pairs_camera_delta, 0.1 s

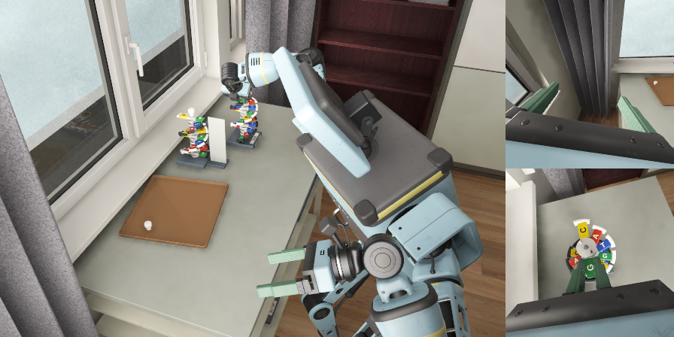R -48 -288 1878, 18 32 93, 95 20 -25, 17. L 32 197 837, -94 21 26, 20 -29 94, 110. Base. Camera 1140, 0 -79 -61

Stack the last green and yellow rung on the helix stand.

R: position x=+0 y=+6 z=+4 rotation rx=+0.0 ry=+0.0 rz=+0.0 grip=-17 | L: position x=+0 y=+0 z=+0 | base forward=+0 left=+0 turn_left=+0.0
